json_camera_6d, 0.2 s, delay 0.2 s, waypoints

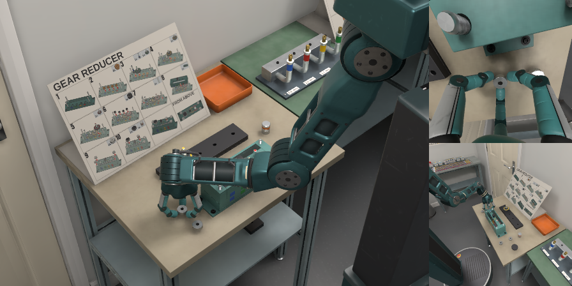R -85 173 1567, 1 71 71, -4 71 -71, 28, tips 0 -23 151, 19 11 151, -18 11 151. Base. Camera 1243, -1 -71 -71
{"arm": {"position": [-0.085, 0.173, 1.567], "rotation": [0.999, 0.018, -0.032, -0.035, 0.706, -0.707], "gripper": 0.028, "thumb": [0.000, -0.023, 0.151], "index": [0.019, 0.011, 0.151], "middle": [-0.018, 0.011, 0.151]}, "base": [0.000, 0.000, 0.000]}

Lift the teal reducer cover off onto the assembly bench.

{"arm": {"position": [-0.084, 0.173, 1.567], "rotation": [0.999, 0.014, -0.030, -0.032, 0.706, -0.707], "gripper": 0.036, "thumb": [0.000, -0.026, 0.152], "index": [0.022, 0.013, 0.152], "middle": [-0.023, 0.013, 0.152]}, "base": [0.000, 0.000, 0.000]}
